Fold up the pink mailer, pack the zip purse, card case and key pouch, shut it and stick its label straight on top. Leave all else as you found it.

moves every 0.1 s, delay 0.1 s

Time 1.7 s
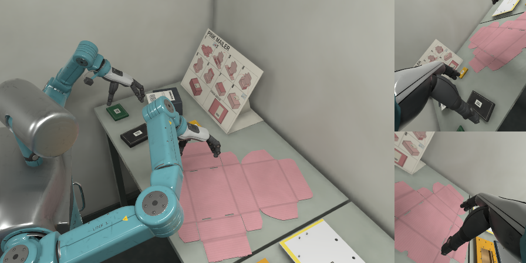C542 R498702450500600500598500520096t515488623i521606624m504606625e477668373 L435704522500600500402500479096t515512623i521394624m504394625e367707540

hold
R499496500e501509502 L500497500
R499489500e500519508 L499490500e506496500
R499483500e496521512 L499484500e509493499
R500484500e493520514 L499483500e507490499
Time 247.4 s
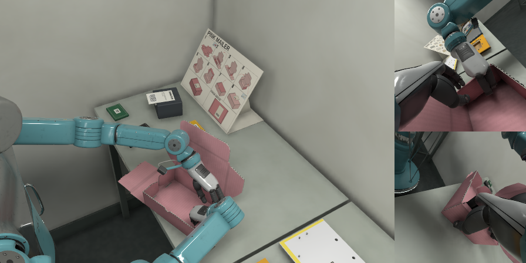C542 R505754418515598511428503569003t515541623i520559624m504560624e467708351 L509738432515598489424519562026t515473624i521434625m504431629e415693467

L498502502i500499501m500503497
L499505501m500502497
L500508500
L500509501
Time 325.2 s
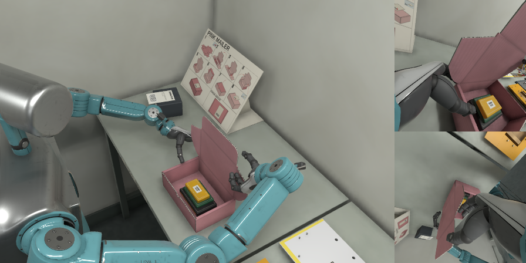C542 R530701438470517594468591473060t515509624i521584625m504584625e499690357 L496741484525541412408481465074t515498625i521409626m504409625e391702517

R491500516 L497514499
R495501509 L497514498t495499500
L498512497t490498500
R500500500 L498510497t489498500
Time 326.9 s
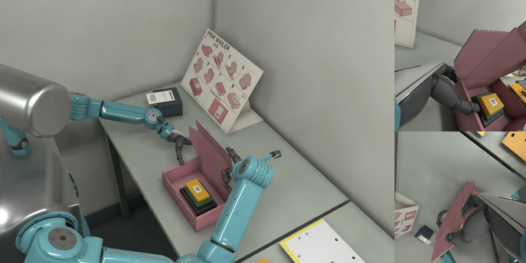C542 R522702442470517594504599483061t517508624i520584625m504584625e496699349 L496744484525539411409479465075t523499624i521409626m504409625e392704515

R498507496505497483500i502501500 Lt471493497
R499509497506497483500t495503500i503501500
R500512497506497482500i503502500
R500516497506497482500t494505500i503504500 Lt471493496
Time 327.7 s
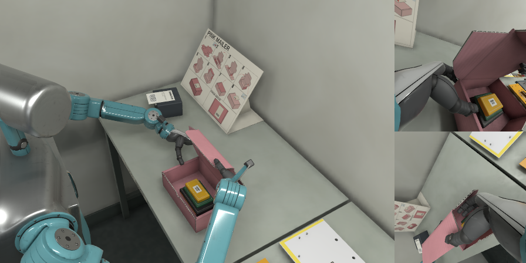C542 R519710439470517594548588500063t515505624i522583625m504584625e490709335 L496744484525538411409479465075t521499624i521409626m504409625e392704515

R506521503497501509500t501509501i499492500m500498500
R506514500497501507500t502510501m500497500 L497513499
R506507495498501504500t502506500i499503500m500501500
R508503485
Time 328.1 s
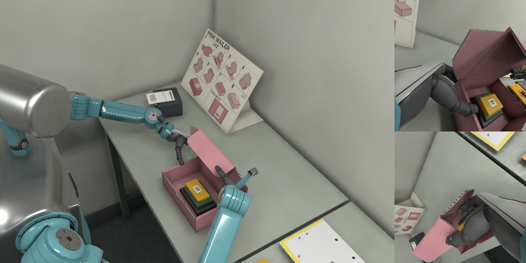C542 R520718440469516594541591497062t514505624i522579625m504583625e489711336 L496744484525538411409479465075t520499624i521409626m504409625e392704516

R512502476t501505500 Lt471491497
R513501473500499499500t501507500
R512501474500498496500t500503500i500497500m500497500
R510501479501496491500t500499500i500491500m500492500 Lt471490497
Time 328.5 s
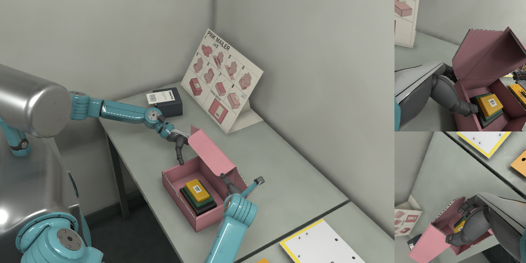C542 R523718431469517594540591497061t516508624i521584625m504584625e488710330 L496744484525538411409478465076t520499624i521409626m504409625e392704516

R508501484502493487500i500488500m500488500
R508502486503492485500i500489500m500488500
R508502487503492485500t500510500i500498500m500500499 Lt470490496
R507502487502492485500t500503500i500498500m500499500 Lt470490495
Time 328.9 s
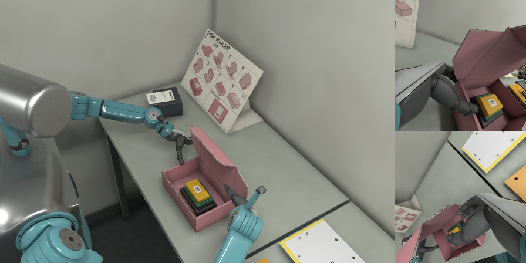C542 R526719422464521591556583503050t515507624i521573626m504573625e486710323 L496744484525538411409478465075t520499625i521409626m504409625e392704516

R507502487502492485500t500507500i500498500m500498500
R507501487503492484500t500508500m500496501 Lt471489495
R507502487503492484500t500506499i500496499m500499500
R507502487503492485500t501517497i500489497m500495498
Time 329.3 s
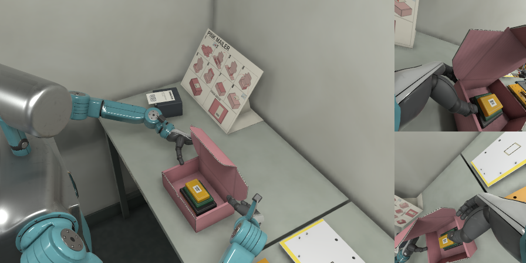C542 R529719416459527587573567514040t516515625i521570626m504571625e484709318 L496744484525538411409478465075t519499624i521409626m504409625e392704516

R508501487503492485500t499503500i501500500m500499500
R508502490503492484500t499503501i500503501
R508502495503492484500t500504500i500500501m500499500
R509502503503492485500t501516496i499491497m500494498
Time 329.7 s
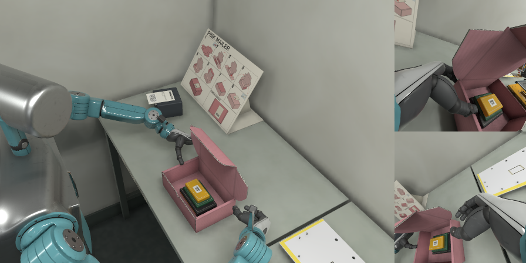C542 R531720411456532584583551524027t516525623i521565624m504569625e481709314 L496744484525538411409478465075t519499624i521409626m504409625e392704516

R511501509503492485500t500499500i500502500m500501500
R511501512503492484500t499495501m500502501 Lt471488497
R511502512502492484500
R511502512502492484500t500496501
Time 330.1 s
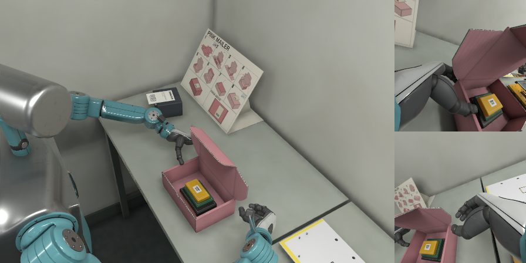C542 R535720412455541579589526538024t515528623i521567625m504568625e482711318 L496744484525538411409478465075t519499624i521409626m504409625e392704516

R510502513503493485500
R507501515503494487500
R502501518502495489500 Lt471488496
R495501522501497494500
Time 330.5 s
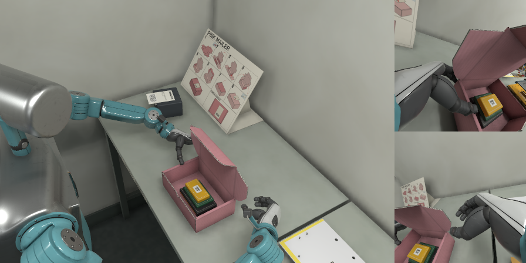C542 R539721418456548576588505548030t515524624i521569625m504569625e484713325 L496744484525538411409478465075t519499625i521409626m504409625e392704516

R490501525500499498500
R489501522
R492501516
R497501509
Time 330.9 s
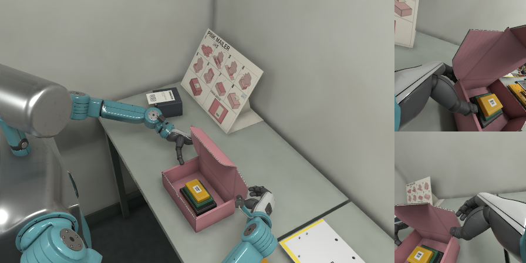C542 R535721427457550575586500550030t515524624i521569625m504569625e484715330 L496744484525538411409478465075t520499625i521409626m504409625e392704516

hold
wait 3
Lt472488495
R502502501
hold
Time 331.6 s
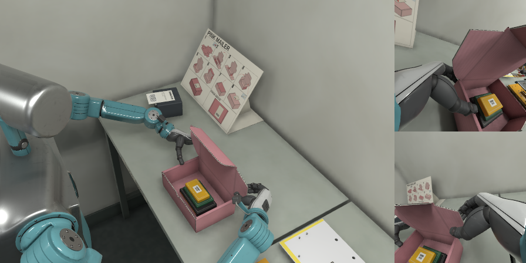C542 R534721429457550575586500550030t515524624i521569625m504569625e484715331 L496744484525538411409478465075t519499624i521409626m504409625e392704516

Lt472487496
hold
hold
R495501498499500500500
R487502494498500499500e496499484
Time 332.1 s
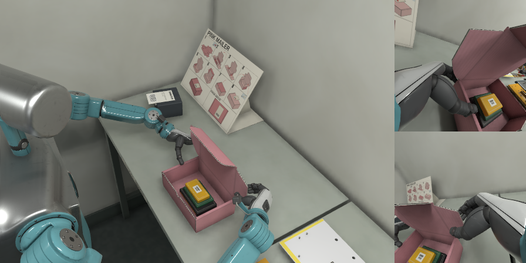C542 R534721429457550575586500550030t515524624i521569625m504569625e484715331 L496744484525538411409478465075t519499624i521409626m504409625e392704516

R479503491497501498500 Lt472487497
R474503491496503498500
R470505497494507498500
R469506504493511497500i500499500
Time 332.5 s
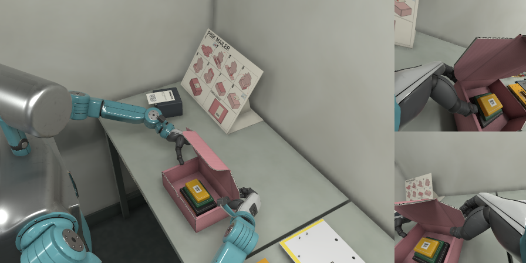C542 R525722425461555574588500547031t515524624i521570625m504570625e481715323 L496744484525538411409478465075t519499624i521409626m504409625e392704516

R472505512495514498500
R477504518497516500500
R482504523500517501500i500497500
R486504526503517501500i500496500
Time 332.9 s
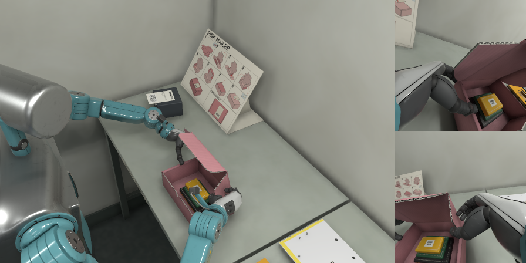C542 R516723428477561576596499529031t515524624i521572626m504569625e476721322 L496744484525538411409478465075t519498624i521409626m504409625e392704516

R491503529504516501500
R496502530504516501500i500497500 Lt472486497
R502503529503514501500
R507504527503512500500 Lt472487496
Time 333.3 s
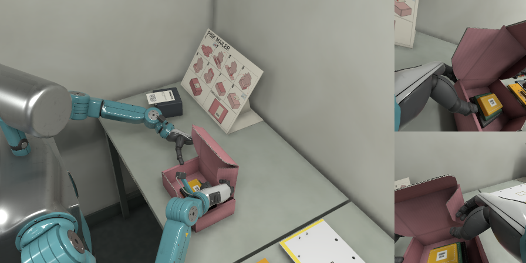C542 R513724439497556583600500504029t515524624i521567625m504569625e467732338 L496744484525538411409478465074t519498625i521409626m504409625e392704516

R508503523503509500500
R507503518502506500500i501502500
R505502509i501503500
R503502500500499501500t500498500i501505500m500503500
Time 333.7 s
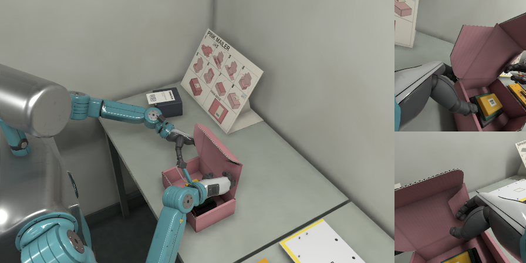C542 R516725449509553585600500490029t515524624i521567625m504569625e462735351 L496744484525538411409478465074t519498624i521409626m504409625e392704516

R502502486500493501500t500493500i500512500m500510500
R502502474501487501500t500487500i500519500m500515500e516492456
R503502466502484502500t500483500i500525499m500516500e519485444
R503502463502482502500t500484500i500526498m500514500e519477440
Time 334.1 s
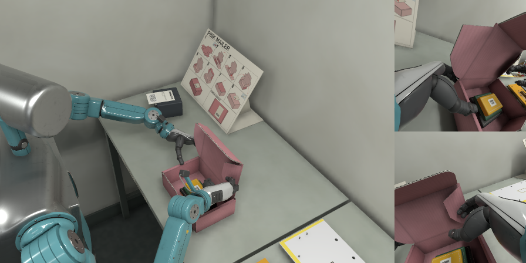C542 R516725443500552585600500500044t515518625i521577625m504578625e465733342 L496744484525538411409478465074t519498624i521409626m504409625e392704516

R506502463501482503500i500520497
R511502465501482503500i500505499
R519501468502482504500i500493502
R525502470502484505500i500490502e520464473
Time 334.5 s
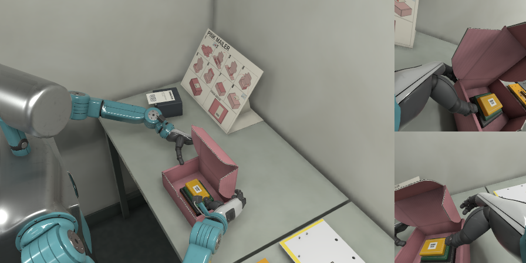C542 R517726426473550583596504528079t515502625i521601623m504591625e473721318 L496744484525538411409478465074t519498624i521409626m504409625e392704516

R530508480502485506500e514485499
R529516493501485507500e513501522
R527522506500484508500i500499500
R524527513499484507500
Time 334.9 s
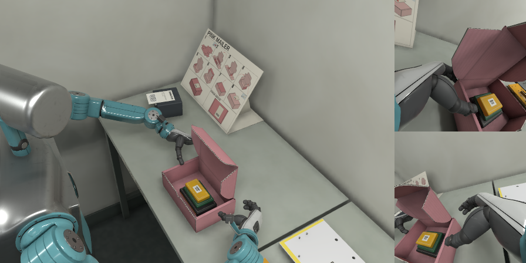C542 R527729418454545577588511547075t515502625i521592625m504591625e480713316 L496744484525538411409478465074t519498624i521409626m504409625e392704516

R513523519499488505500
R501516523499493503500
R491510524498497502500
R486506525
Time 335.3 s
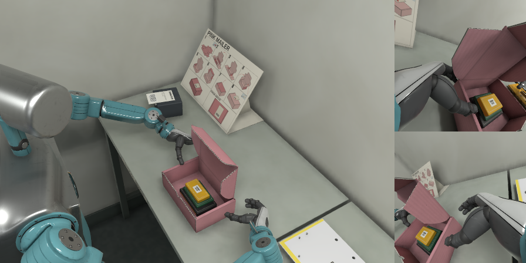C542 R531738426436540566576518562075t515502625i521592625m504591625e486714334 L496744484525538411409478465075t519498624i521409626m504409625e392704516

R487503522
R491502516
R495501509
hold
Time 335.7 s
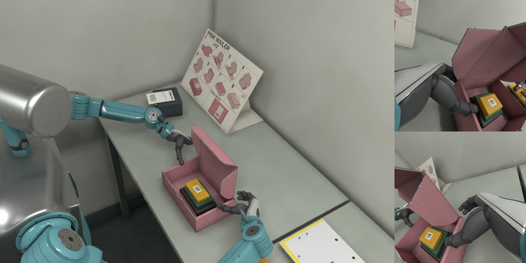C542 R526738434436541565576519562075t515502625i521592625m504591625e485716338 L496744484525538411409478465075t519498624i521409626m504409625e392704516

hold
R499505502
R497508503
R497511502
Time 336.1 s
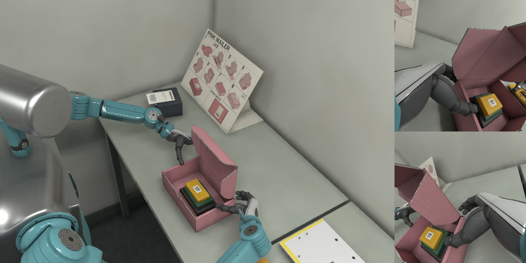C542 R525740435436541565576519562075t515502625i521592625m504591625e485716338 L496744484525538411409478465075t519498624i521409626m504409625e392704516

R499513501
R500514501
R500515500
R498515501t494502500
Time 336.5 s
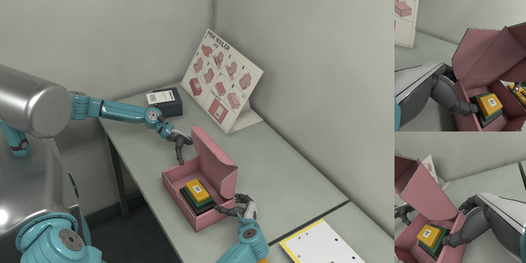C542 R525743435436540566576519562076t521500624i521592625m504591625e484718339 L496744484525538411409478465075t519498624i521409626m504409625e392704516

R497514502t490503500
R497512502t489504500
hold
Rt483506500
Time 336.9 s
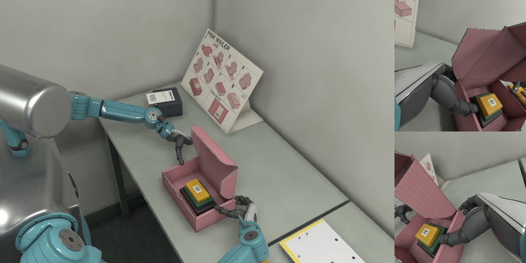C542 R525745434435539566576520562078t527499624i521592625m504591625e484718340 L496744484525538411409478465074t519498624i521409626m504409625e392704516

Rt481506500 Lt472487497
R497508502t480507500
R497500502t478508500
R498493502t480508500
R500495500t479508499
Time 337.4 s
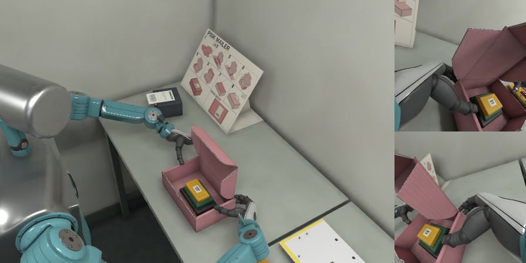C542 R524743435435539565575521562075t519501624i521592625m504591625e484718340 L496744484525538411409478465074t520498625i521409626m504409625e392704516

R502502497t483506498
R503510497
R502517498 Lt472488496
R502520499
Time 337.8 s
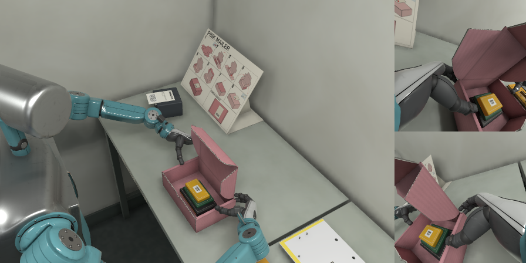C542 R524742434436539566576520562074t515503624i521592625m504591625e484717339 L496743484525538411409479465074t520497625i521409626m504409625e392704516

R500521499
R499518499
R499516499t477508499 Lt472489496
Rt475508499
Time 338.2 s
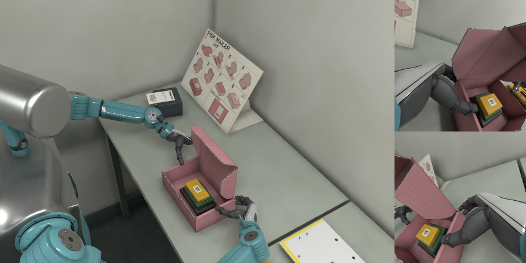C542 R525744434435539566576521562076t524500624i521592625m504591625e484718340 L496743484525538411409479465074t520497625i521409626m504409625e392704516

Rt473509498
Rt470510497
L499511499
Rt470511497 L500505500
L501498501t473490496
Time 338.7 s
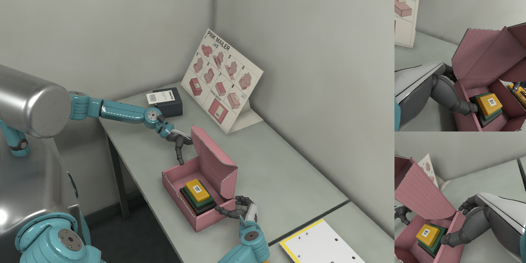C542 R525744434435538566576521562077t524500624i521592625m504591625e484718340 L496743484525538411409479465074t519497625i521409626m504409625e392704516

Rt470511497 L502489503t477491496e498489506
Rt469512497 L500485511t495493499i500504500m500505500
Rt467513496 L494486521t506492501i500509500m500511500
Rt469513497 L489489527t515491502i500511500m500512500
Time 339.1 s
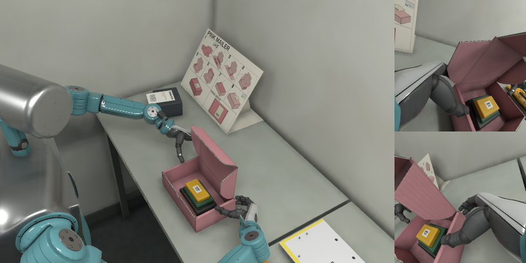C542 R525744434435538566576522562077t523499624i521592625m504591625e484718340 L496738485525540412409480465066t500490622i521409626m504410625e391699518

Rt469514497 L485492531501499499500t510489501i500511500m500512500
L487492529502498498500t504491500i500511500m500512500
Rt470514497 L493489521504497497500t501500500i500505500m500501500
L497486513505496496500t501494499i500505499m500503499
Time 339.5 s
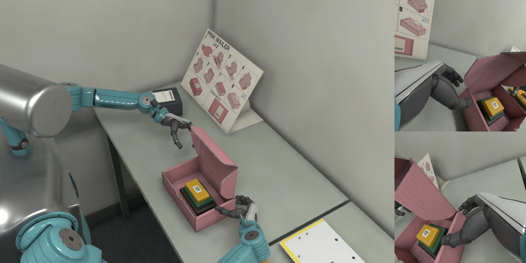C542 R525744434435538566576522562077t522499624i521592625m504591625e484718340 L490734497527542413409483463041t515480624i521423626m504425625e385698521

Rt470515496 L499485510505495496500t500501500i500503500m500502500
L500485509506495496500t500497500i500505500m500505500
L500485509506495496500t500497500i500503500m500501500
Rt470516497 L501486508505496496500t501484497i500510498m500505499
